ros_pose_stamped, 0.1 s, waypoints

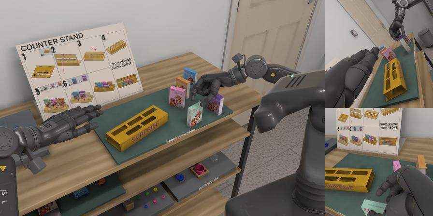R 587 -62 113, -21 69 -69, 95 30 0, 17, tips 15 25 124, 15 70 126, 6 44 74, -10 40 66, -22 39 60. L 496 357 149, 23 -43 -87, -41 77 -49, 30, tips 55 -104 75, 27 -143 97, 4 -153 102, -17 -142 101, -39 -120 89. Base. Camera -110 377 697, 73 -32 -60, -40 -92 0
right_pose: {position: {x: 0.5866, y: -0.0622, z: 0.1133}, orientation: {x: -0.544, y: -0.742, z: -0.233, w: 0.315}}
right_gripper: {position: 0.0165}
right_thumb: {thumb_x: 0.0153, thumb_y: 0.0251, thumb_z: 0.1242}
right_index: {index_x: 0.0152, index_y: 0.0695, index_z: 0.1256}
right_middle: {middle_x: 0.0065, middle_y: 0.0436, middle_z: 0.0743}
right_ring: {ring_x: -0.0098, ring_y: 0.0402, ring_z: 0.0660}
right_little: {little_x: -0.0217, little_y: 0.0388, little_z: 0.0597}
left_pose: {position: {x: 0.4961, y: 0.3572, z: 0.1488}, orientation: {x: -0.236, y: 0.939, z: -0.243, w: 0.062}}
left_gripper: {position: 0.0298}
left_thumb: {thumb_x: 0.0553, thumb_y: -0.1036, thumb_z: 0.0747}
left_index: {index_x: 0.0271, index_y: -0.1434, index_z: 0.0971}
left_middle: {middle_x: 0.0044, middle_y: -0.1534, middle_z: 0.1020}
left_ring: {ring_x: -0.0173, ring_y: -0.1418, ring_z: 0.1015}
left_little: {little_x: -0.0391, little_y: -0.1203, little_z: 0.0886}
base: {forward: 0.0000, left: 0.0000, turn_left: 0.000}

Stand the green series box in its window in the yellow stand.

right_pose: {position: {x: 0.5882, y: -0.0585, z: 0.0873}, orientation: {x: -0.544, y: -0.742, z: -0.233, w: 0.315}}
right_gripper: {position: 0.0161}
right_thumb: {thumb_x: 0.0154, thumb_y: 0.0248, thumb_z: 0.1242}
right_index: {index_x: 0.0155, index_y: 0.0690, index_z: 0.1250}
right_middle: {middle_x: 0.0066, middle_y: 0.0437, middle_z: 0.0742}
right_ring: {ring_x: -0.0098, ring_y: 0.0409, ring_z: 0.0658}
right_little: {little_x: -0.0215, little_y: 0.0388, little_z: 0.0598}
left_pose: {position: {x: 0.4959, y: 0.3572, z: 0.1486}, orientation: {x: -0.241, y: 0.939, z: -0.238, w: 0.059}}
left_gripper: {position: 0.0289}
left_index: {index_x: 0.0270, index_y: -0.1434, index_z: 0.0971}
left_middle: {middle_x: 0.0044, middle_y: -0.1535, middle_z: 0.1019}
left_ring: {ring_x: -0.0180, ring_y: -0.1450, ring_z: 0.0973}
left_little: {little_x: -0.0396, little_y: -0.1225, little_z: 0.0853}
base: {forward: 0.0001, left: -0.0003, turn_left: 0.000}
